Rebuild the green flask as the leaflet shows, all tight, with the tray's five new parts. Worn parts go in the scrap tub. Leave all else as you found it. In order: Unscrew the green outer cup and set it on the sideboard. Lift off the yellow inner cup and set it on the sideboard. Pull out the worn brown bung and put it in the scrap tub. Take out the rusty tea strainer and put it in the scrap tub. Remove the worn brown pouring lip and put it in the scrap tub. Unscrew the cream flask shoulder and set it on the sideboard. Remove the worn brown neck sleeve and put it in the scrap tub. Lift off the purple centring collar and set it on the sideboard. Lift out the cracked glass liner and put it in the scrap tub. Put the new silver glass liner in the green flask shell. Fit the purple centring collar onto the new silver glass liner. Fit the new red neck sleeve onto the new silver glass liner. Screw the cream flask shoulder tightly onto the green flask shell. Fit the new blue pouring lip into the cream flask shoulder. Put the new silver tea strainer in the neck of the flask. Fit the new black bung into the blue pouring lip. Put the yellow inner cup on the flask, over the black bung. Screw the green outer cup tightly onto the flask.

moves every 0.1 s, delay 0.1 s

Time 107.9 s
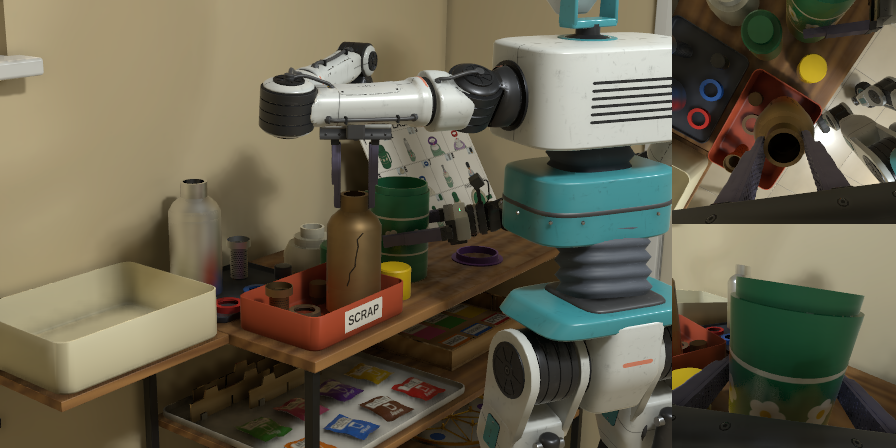C515 R522654793402517507507500600123e660622792 L505625733500600500600500501051e477566664

hold
hold
hold
L500493500
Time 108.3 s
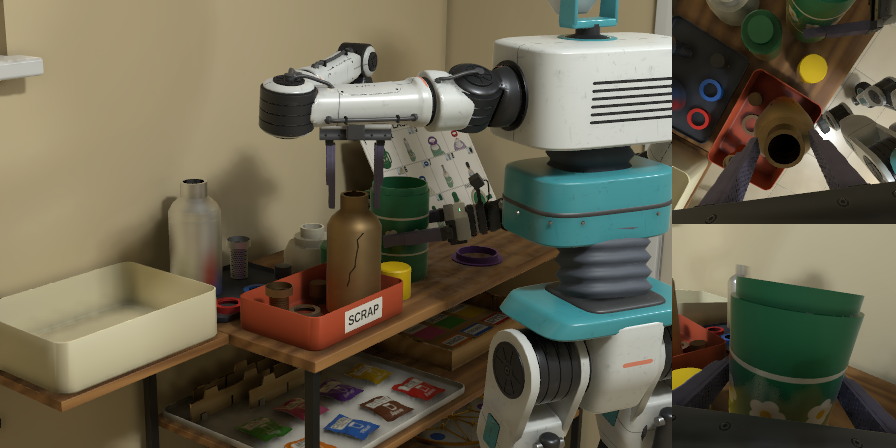C515 R522654793402517507507500600123e660622792 L505625733500600500600500501071e477567664

L500482500
L494475502500499500500
L484476506500497500500
L469481511500494500500
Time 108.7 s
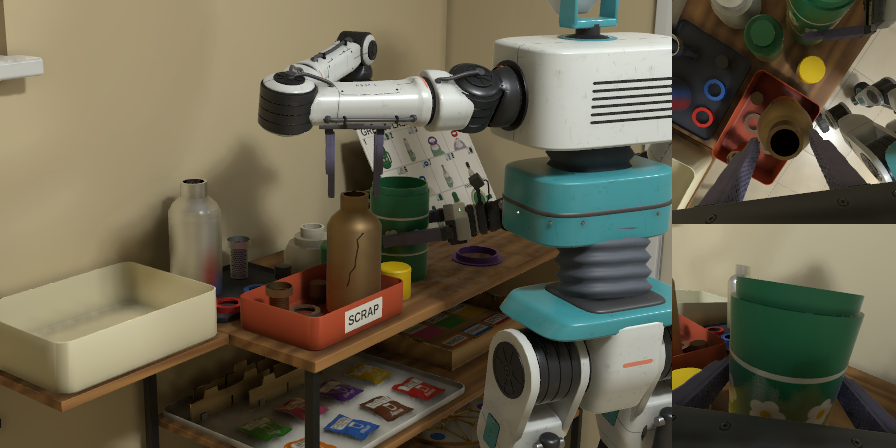C515 R522654793402517507507500600123e660622792 L503617734500600500600500502071e477565665

L453486515499491500500
L443489518500489500500
L440493519500488500500
L439497519500487501500
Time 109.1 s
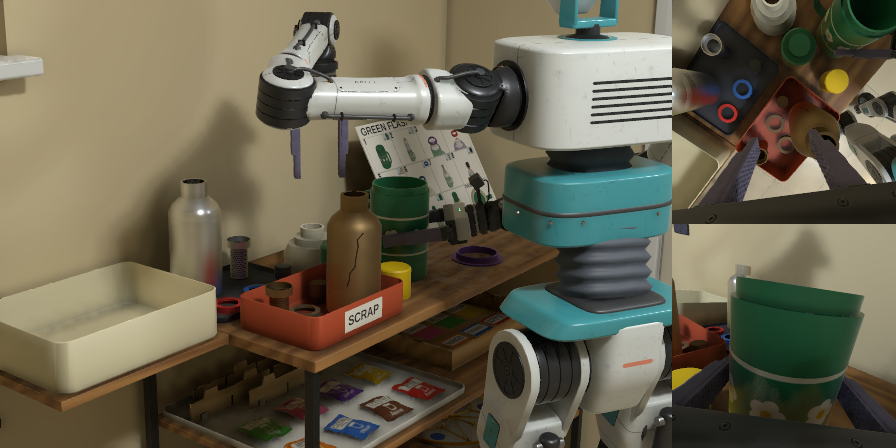C515 R522654793402517507507500600123e660622792 L486611740501600500599499514071e476563668

L438499519500487501500e497487518
L438501518500487501500e497485522
L438502518501487502500
L439506517500487502500
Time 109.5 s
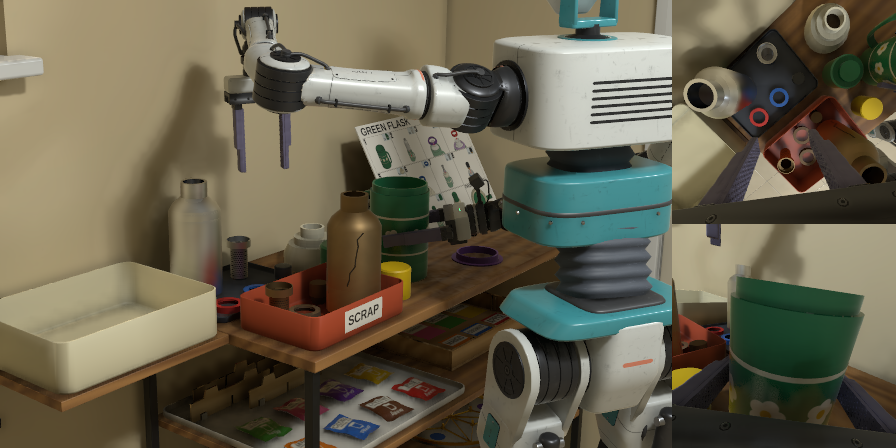C515 R522654793402517507507500600123e660622792 L456610749502600500594498535071e474557679

L440508517500489502500
L448510516500491502500
L461512512501494502500
L476510507501497502500
